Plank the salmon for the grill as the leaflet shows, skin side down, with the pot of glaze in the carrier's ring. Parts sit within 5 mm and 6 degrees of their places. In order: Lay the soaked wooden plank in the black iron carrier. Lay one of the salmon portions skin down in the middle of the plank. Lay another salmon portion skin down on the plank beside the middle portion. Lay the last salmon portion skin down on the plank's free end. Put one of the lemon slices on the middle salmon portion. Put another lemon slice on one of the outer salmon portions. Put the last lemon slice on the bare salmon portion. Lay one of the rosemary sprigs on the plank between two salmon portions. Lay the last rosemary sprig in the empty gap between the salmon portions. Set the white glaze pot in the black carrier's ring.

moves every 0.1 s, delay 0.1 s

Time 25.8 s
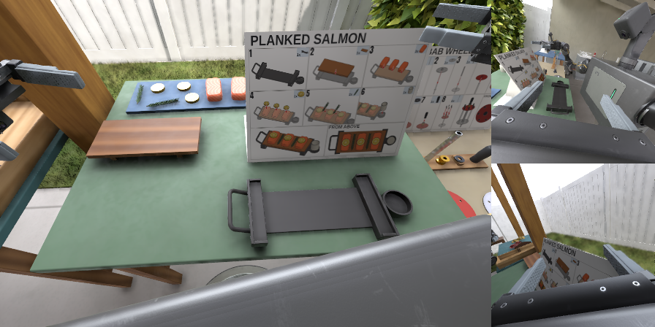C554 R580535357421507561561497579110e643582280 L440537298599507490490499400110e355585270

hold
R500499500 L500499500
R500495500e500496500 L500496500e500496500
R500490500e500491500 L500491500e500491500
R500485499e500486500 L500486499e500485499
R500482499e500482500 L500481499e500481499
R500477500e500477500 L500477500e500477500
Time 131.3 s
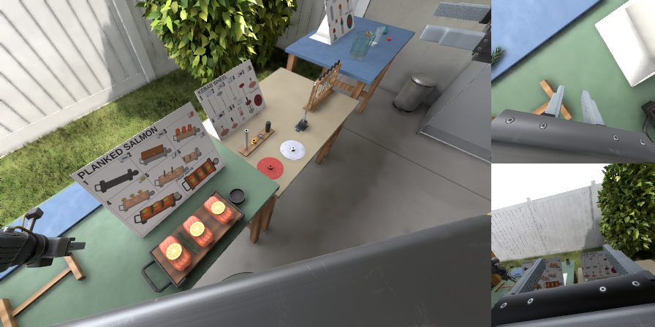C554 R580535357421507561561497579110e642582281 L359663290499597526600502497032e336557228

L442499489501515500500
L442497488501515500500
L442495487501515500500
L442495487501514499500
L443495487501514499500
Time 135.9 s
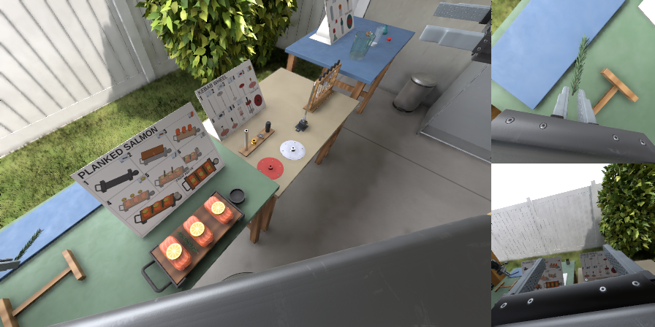C554 R580535357421507561561497579110e642582281 L327662279505596529598501481017e337554214

L550503497500479500500
L549503498500479500500
L550503497500479500500
L550503498500479499500
L548503499500479499500e497508529
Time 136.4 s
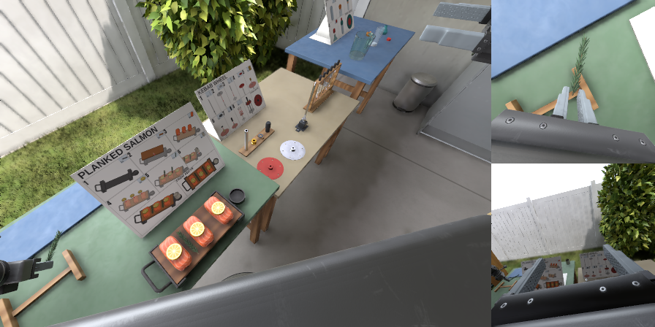C554 R580535357421507561561497579110e642582281 L353663277493596529598501520017e337556215

L548502500500479499500
L548501502500480500500
L548502501499480500500
L546501503499482500500
L543500503500483500500e519521582
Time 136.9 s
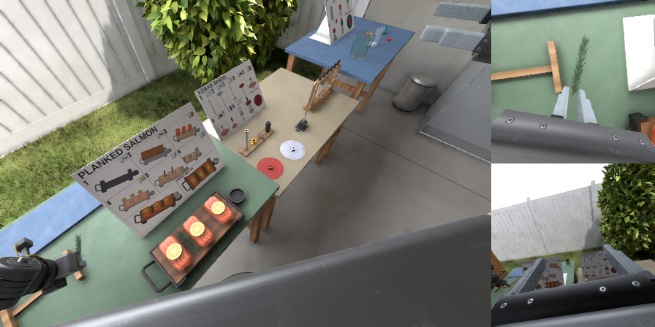C554 R580535357421507561561497579110e642582281 L375664277486596525587500549017e337561233

L542499504500485500500e531520594
L541499505500486500500e548515609
L539498507499487500500e567507616
L540497508499488501500e586504613
L542495510499488501500e599502598
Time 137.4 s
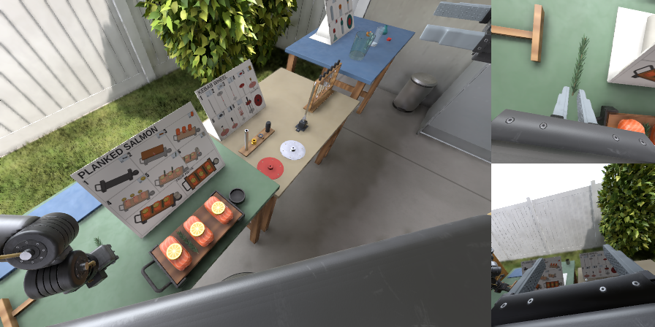C554 R580535357421507561561497579110e643581281 L395663279481596522573498569017e354568278

L548494511499489501500e610497583
L552494512499491502500e617486569
L555492514499493502500e617473552
L556491516500495501500e600470533
L557491517e576474518
